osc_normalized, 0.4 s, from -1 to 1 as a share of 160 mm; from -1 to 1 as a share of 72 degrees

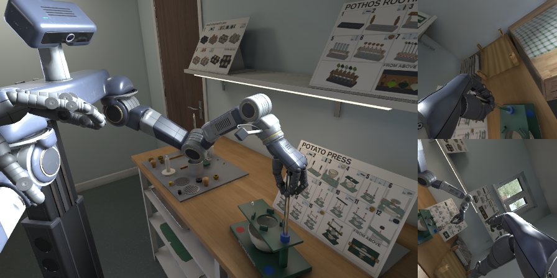R 320 -360 539, 67 23 -71, 36 73 58, 96, tips 15 -12 123, 21 106 124, 4 106 125, -13 107 122, -28 104 102. L 642 -11 283, -1 1 -100, -84 54 2, 0, tips 19 -41 123, 24 -52 125, 5 -59 124, -10 -42 57, -22 -41 52. Base. Camera 569 -629 675, -19 91 -37, 98 18 -6

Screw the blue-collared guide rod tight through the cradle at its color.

[0.003, 0.001, 0.000, 0.000, 0.000, 0.000, -1.00, 0.000, 0.000, 0.000, 0.000, 0.000, 0.000, 0.000, 0.000, 0.000, 0.000, 0.000, 0.000, 0.000, 0.000, 0.000, 0.002, -0.004, 0.009, 0.005, -0.003, 0.045, 1.00, 0.016, 0.070, 0.026, 0.011, -0.053, 0.017, -0.001, -0.029, 0.009, 0.000, 0.000, 0.000, -0.003, -0.002, 0.002, 0.000, 0.000, 0.000]
